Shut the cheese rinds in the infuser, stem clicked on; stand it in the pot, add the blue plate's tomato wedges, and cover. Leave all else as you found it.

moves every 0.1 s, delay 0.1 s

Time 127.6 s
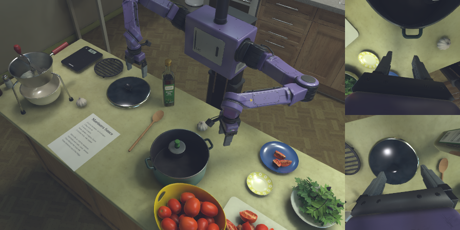C548 R455740538500600500581500441094e450670620 L563741429499600499479501598055e643698464

L576501492501489499500
L576502491500489499500
L577504491500489499500e534527538
L577506491500490499500e530526539
L576513492500491499500
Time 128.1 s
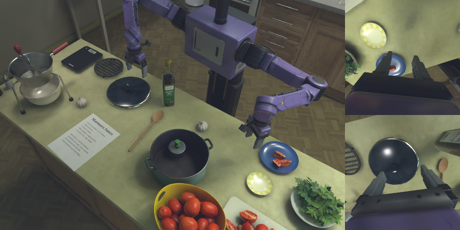C548 R455741538500600500581500441094e450670620 L593742426499600499465500594055e658710478

L574520492500492499500
L569531492
L562538493
L549538495
L536532497
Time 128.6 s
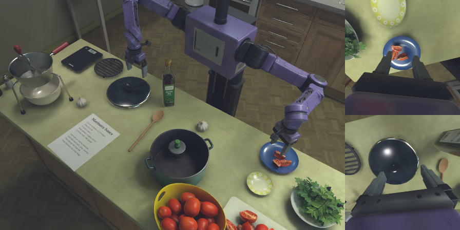C548 R455740538500600500581500441094e450670620 L620751423499600499457500590055e665721492

L521521498500499499500
hold
hold
hold
hold
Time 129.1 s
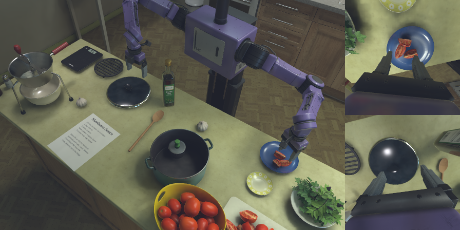C548 R455741538500600500581500441094e450670620 L628758422500600500456500590055e665724494

L491507497500498500500
L482515493501497500500
L479524492501496500500
L483528493
L490528496
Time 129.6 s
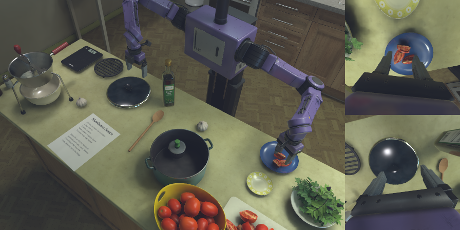C548 R455741538500600500581500441094e450670620 L622764420500600501453500588055e664723491

L496525499
L499521500
L500518501
L500513500
hold
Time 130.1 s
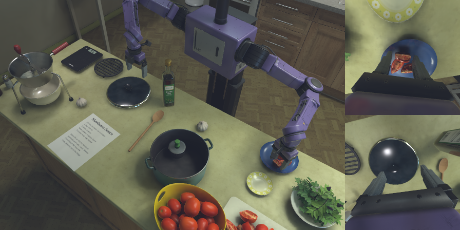C548 R455740538500600500581500441094e450670620 L621773419500600500453500588055e663725492

hold
L500500500500500500497
L500500501500500500496
hold
L500500500500500500497
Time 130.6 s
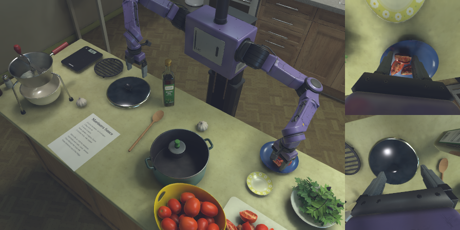C548 R455740538500600500581500441094e450670620 L621774419500600501453500588051e663725492

hold
L500500500500500500497
hold
L499500500500500500497
hold
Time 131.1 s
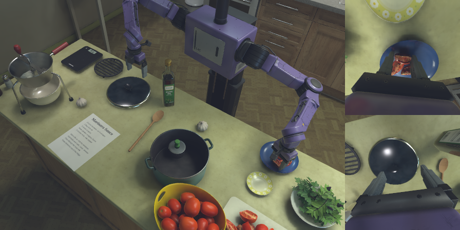C548 R455740538500600500581500441094e450670620 L621774419500600500453500588043e663725492

hold
hold
L500499500500500500497
L500499500500500500496
hold
hold
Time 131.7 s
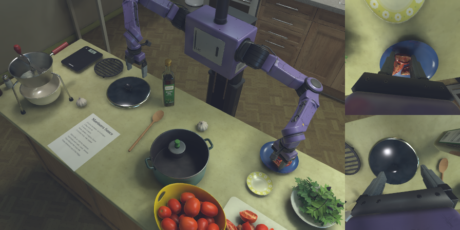C548 R455740538500600500581500441094e450670620 L621774419500600501453500588040e663725491

L500483501e500499499
L497466501500500500496
L485450504500502499509
L471445507501503497497
L455449510501505496500
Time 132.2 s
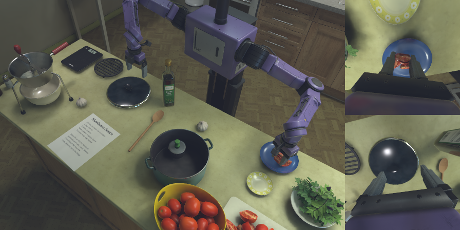C548 R455740538500600500581500441094e450670620 L618761420501600500454500589039e663721489

L444457512502507495509
L435470513503508495500
L430480514503508495500
L428489514502507495500
L426494514502507495500
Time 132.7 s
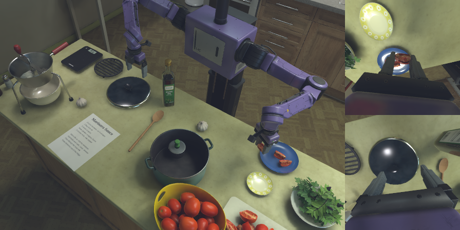C548 R455740538500600500581500441094e450670620 L590748426509600503464501593040e654707473

L426495511502507495509
L427491507502508495500
L430482498502508496500
L432475490501508496500
L431478487501507496500
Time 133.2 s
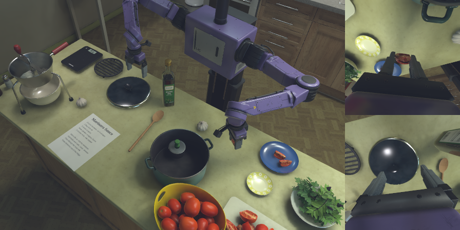C548 R455741538500600500581500441094e450670620 L565744427516599505473500596040e632692458

L429487487501507495500
L427498489501508495500
L427507490500508495500
L433519492500507496500e425506496
L443533494500505498500e437516499
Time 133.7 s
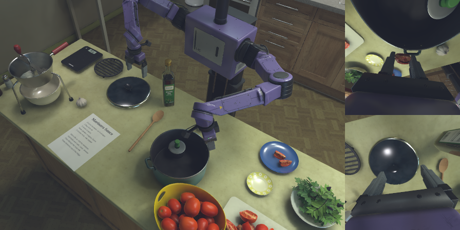C548 R455741538500600500581500441094e450670620 L537743423525597504483500598040e600684453

L462550495500503499500e456525499
L480562496e475530498
L493564497
L499559498
L501546498
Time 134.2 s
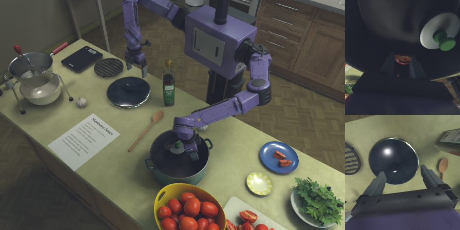C548 R455740538500600500581500441094e450670620 L527764422526596504485500599040e588695452

L501533499499501501512
L501519499
hold
L501503500500500500500
hold
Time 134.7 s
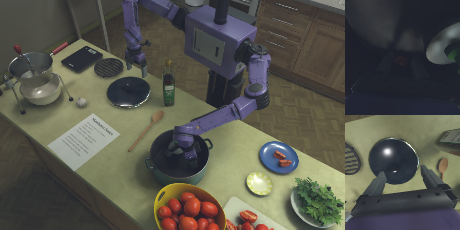C548 R455740538500600500581500441094e450670620 L527773422525597503486500599052e587698452

hold
hold
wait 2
L500483500
L500464500
L500444500e506477501
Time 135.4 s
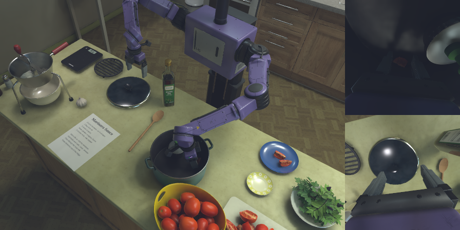C548 R455741538500600500581500441094e450670620 L527771422526597503486500599052e588696452

L502434501
L509435503500497500500
L519445505500494501500
L537466511500485502500
L553486516499477503521
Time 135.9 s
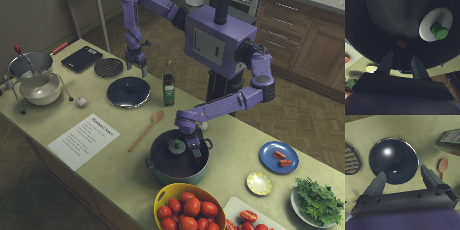C548 R455741538500600500581500441094e450670620 L530747423525597504482501598052e596686453

L565501520499470504500e578502504
L571508522499467505500e584512509
L573511522499466505500e586522516
L572512521498466504500
L572512518497466504500
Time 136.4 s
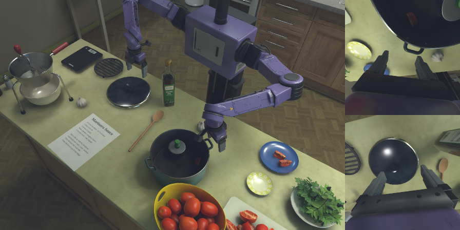C548 R455740538500600500581500441094e450670620 L556747430515598510445500584073e628690457

L572512515497466503500
L573513510497466503500
L574513506497466503500
L575513501496466502500
L575512498496466502500
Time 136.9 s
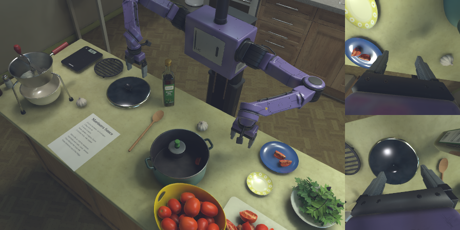C548 R455740538500600500581500441094e450670620 L584751434505599509414499550073e655709474

L576512494495466501500
L576512492495465500500
L576512490495466499500
L574512490495467499500
L564510491496472499500
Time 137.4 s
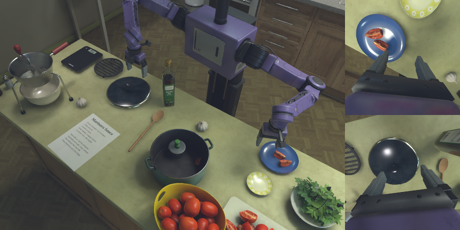C548 R455740538500600500581500441094e450670620 L613756431499600504400499507073e665723494

L550508493497478499500
L531505496498486499500
L516503498
hold
L502500500500499499500
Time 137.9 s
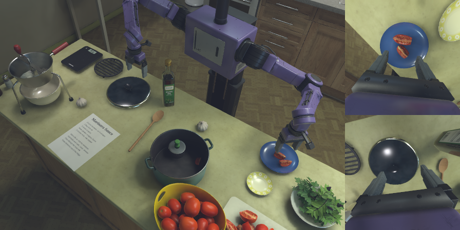C548 R455740538500600500581500441094e450670620 L629758429499600500402499482073e667727501

hold
hold
L503508489500498500500
L506516480500496500500
L507525476500496500500
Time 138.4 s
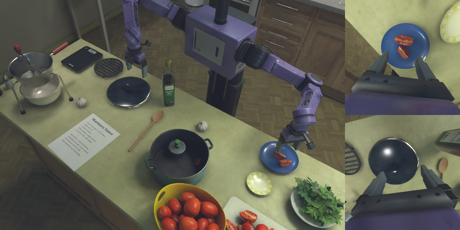C548 R455740538500600500581500441094e450670620 L630759428500600500402500481073e666727499

L506530480500497499500
L504530488
L501526495
L500522499e496513503
L500519500
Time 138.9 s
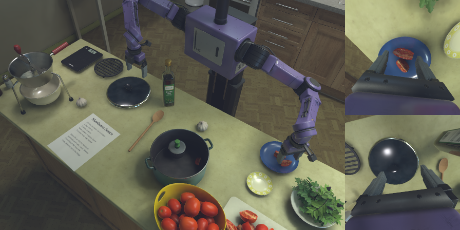C548 R455740538500600500581500441094e450670620 L631771421501600501402501478073e664730497

L500514500
hold
hold
L500500501500500500497
L500499501500500500496
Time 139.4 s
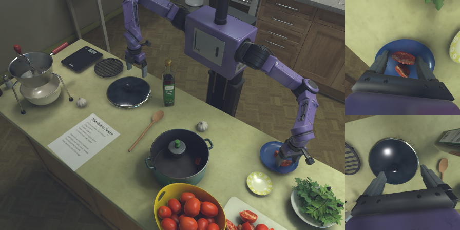C548 R455740538500600500581500441094e450670620 L631775421501600500403501478073e663733498

hold
L500500500500500500497
hold
L500500500500500500497
hold
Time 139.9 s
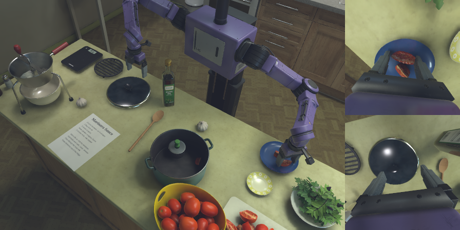C548 R455740538500600500581500441094e450670620 L631774421501600500403501478063e663733498

L500500500500500500497
hold
hold
hold
L500500500500500500497
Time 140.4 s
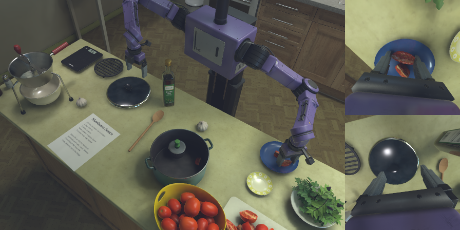C548 R455740538500600500581500441094e450670620 L631774421501600500403501478060e663732498

L500500500500500500496
hold
hold
L499483500
L496467500
L484457499499500500500
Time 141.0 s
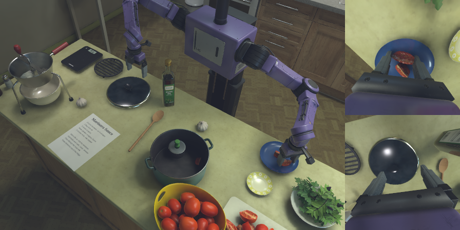C548 R455740538500600500581500441094e450670620 L631771421501600500403501478057e664730497

L469459498498500500500
L450471496497500500500e495480475
L437482495496500500500
L429491494496500500500
L426495494496500500500
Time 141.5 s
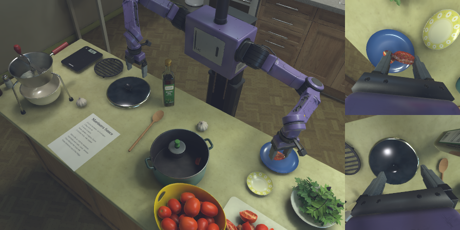C548 R455740538500600500581500441094e450670620 L613759420501600496403500478057e662722487

L425496495495500499500
L425495495495500499500
L425491493495500499500
L426487490495500500500
L428480487495500500500
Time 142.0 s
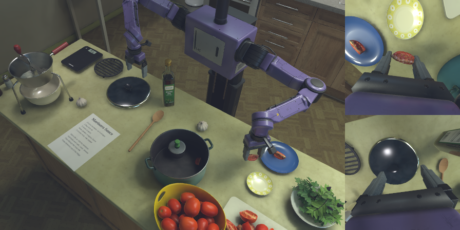C548 R455740538500600500581500441094e450670620 L583757417503599490403501478057e651706470

L431474484495500500500
L434468481495500500500
L435465479495500500500
L434467479495500500500
L432472480494500500500
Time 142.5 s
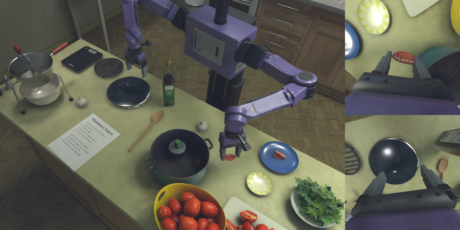C548 R455740538500600500581500441094e450670620 L557745410504599484403501477057e629687458

L429482482494500500500
L426491484494500500500
L425500486495500500500e424493494
L427508488495500500500e424503497
L437523490496501500500
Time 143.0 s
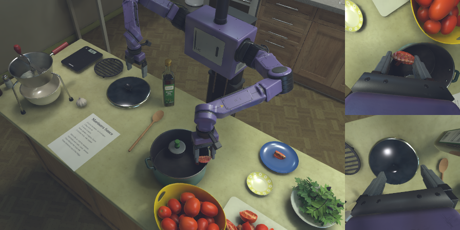C548 R455740538500600500581500441094e450670620 L529742404506597478403500477057e600679455

L450538493496501500500
L469554495
L485564497
L495564498e488529496
L500557498
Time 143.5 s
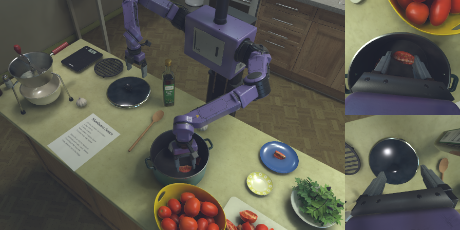C548 R455741538500600500581500441094e450670620 L515761403506597475403500478057e584688454

L501545499
L501532499500500501512
L500518500
hold
hold
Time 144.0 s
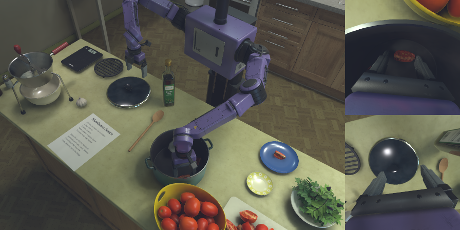C548 R455741538500600500581500441094e450670620 L515774402505597475403500478069e583694454

hold
hold
L501485500
L500467500
L500448500500500499500
L501437501e507475503
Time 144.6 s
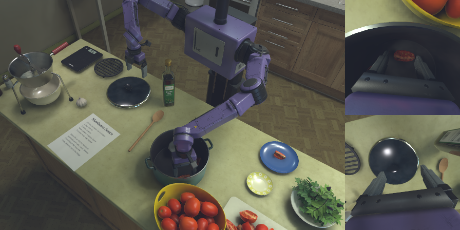C548 R455741538500600500581500441094e450670620 L515769402505597475403499478069e584690454

L505434502e512475503
L512438503
L528454507502504500500
L544470511503508500496
L558486515505512500500
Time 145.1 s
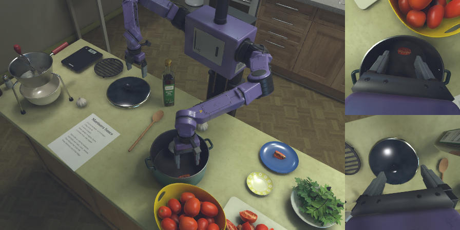C548 R455741538500600500581500441094e450670620 L520746403505597475402500479067e594681454

L566494517505514500500
L569499519506515500500e578514505
L570501519506515500500
L570502520507515500500
L570502519506515500500
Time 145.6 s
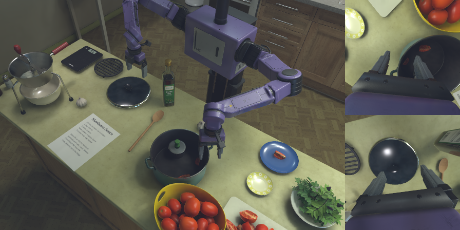C548 R455741538500600500581500441094e450670620 L546743410500598481400500498065e625685457

L570502520506515499500
L570502520506515499500
L570501520506515498500
L571502519506515498500
L571502519506515498500
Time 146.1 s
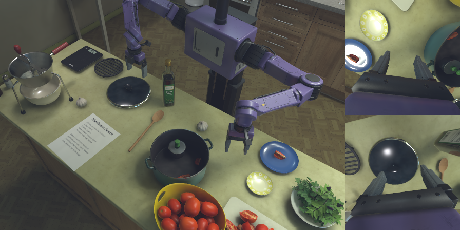C548 R455740538500600500581500441094e450670620 L574743417498599488402500519065e648702468

L571502519506515498500
L571503519506515497500e528543539
L571506519506515497500e525534540
L571512518505513497500e522531542
L569520518505511497500e522525545
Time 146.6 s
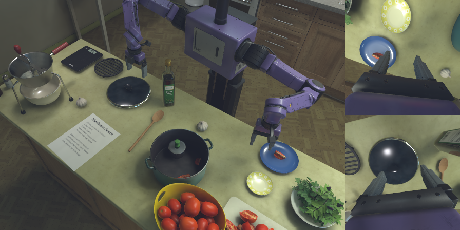C548 R455740538500600500581500441094e450670620 L601744425498600496408500538065e660719483

L564528516e520521547
L559534515e515522546
L547533512e509522539
L535528509e505518529
L520519505e503510518
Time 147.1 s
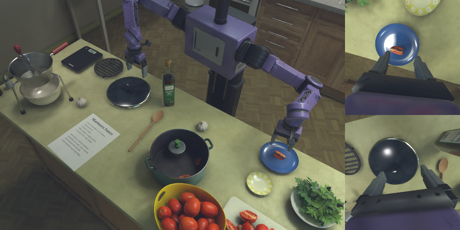C548 R455740538500600500581500441094e450670620 L624755430499600499411500545065e665729500

hold
hold
hold
hold
hold
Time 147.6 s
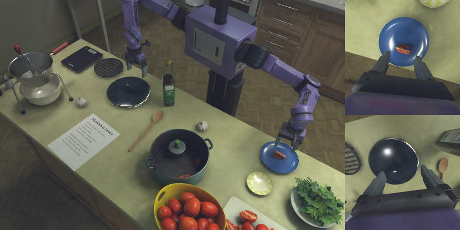C548 R455740538500600500581500441094e450670620 L628759431500600500411500545065e666730502

L500512501500502500500
L500523502500503500500
L499532502500503500500
L499532501e497512508
L499528500500501500500
L500524500
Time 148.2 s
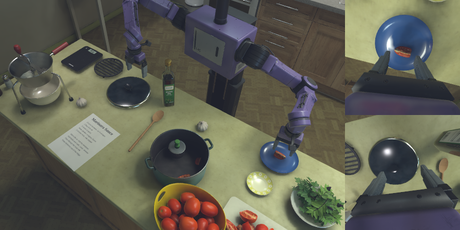C548 R455741538500600500581500441094e450670620 L628769432500600500412500548065e664735504

L500520501
L500517501
L500512500
hold
hold
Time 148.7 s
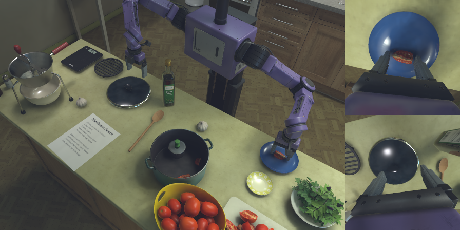C548 R455740538500600500581500441094e450670620 L628775432500600500412500548065e663737506

L500500500500500500497
L500500501500500500496
hold
L500500500500500500497
hold
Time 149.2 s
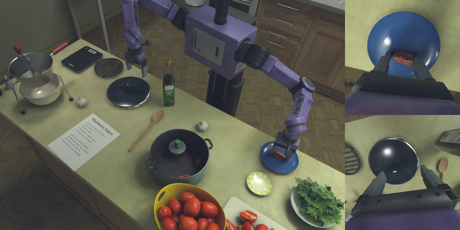C548 R455740538500600500581500441094e450670620 L628776432500600500412500548058e663737506

L500500500500500500497
hold
L500500500500500500497
hold
L500500500500500500497
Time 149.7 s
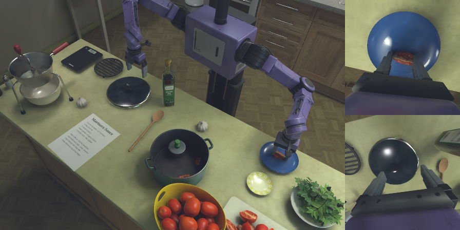C548 R455740538500600500581500441094e450670620 L628776432500600500412500548052e663737506

hold
hold
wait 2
L500483500
L500465500
L497446500e510469486
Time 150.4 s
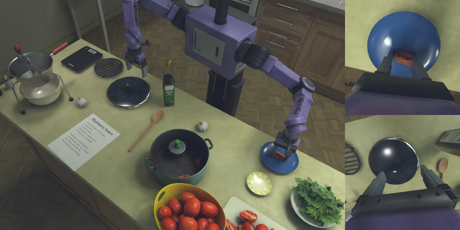C548 R455741538500600500581500441094e450670620 L628774432500600500412500548050e664735505

L491436499e510462481
L477436497500499500500e506458472
L463442495500497500500
L447455493501495500500
L437467492501494500500
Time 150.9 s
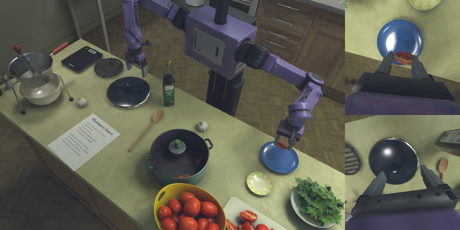C548 R455740538500600500581500441094e450670620 L621750431500600499411500546050e666719494

L430480491501494500500
L427490491500494500500
L426496491500494501500
L426499491500494501500
L426500490500494501500
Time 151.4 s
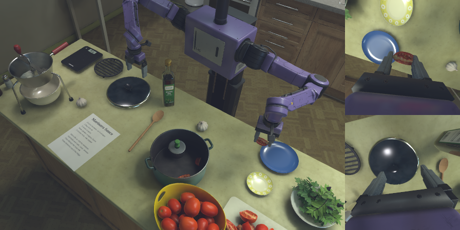C548 R455740538500600500581500441094e450670620 L590743427500600501408500538050e656707475

L425500490499494500500
L425500490499493500500
L425500490499493501500
L425500489499493501500
L426500489499494501500
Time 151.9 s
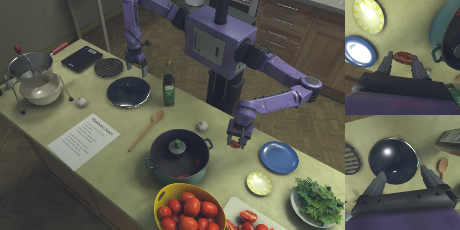C548 R455740538500600500581500441094e450670620 L563743423501600501405500531050e635695459

L425500489499494501500
L425500489499494501500
L425500489499494501500
L426500489499494501500e426493492
L426501489499494501500
